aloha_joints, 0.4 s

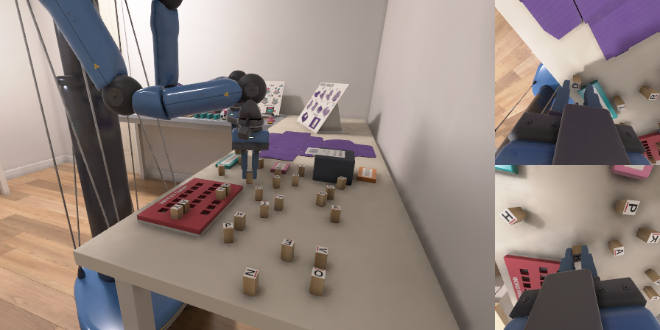R joints -22 18 83 0 -100 -91, 512 -44 38, 0 0 -100, 92 38 0, 17. L joints 1 -11 119 0 -108 49, 359 218 52, 0 0 -100, 76 -65 0, 30. Torso joints 711. Base. Camera 752 -659 289, -35 88 -32, 93 38 2
[0.009, -0.199, 2.084, 0.001, -1.883, 0.857, 0.32, -0.379, 0.310, 1.441, -0.001, -1.753, -1.584, 0.18, 0.711, 0.000, 0.000, 0.000]

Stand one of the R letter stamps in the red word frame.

[0.008, -0.200, 2.086, 0.000, -1.883, 0.859, 0.32, -0.342, 0.221, 1.694, -0.001, -1.914, -1.529, 0.00, 0.711, 0.000, 0.000, 0.000]
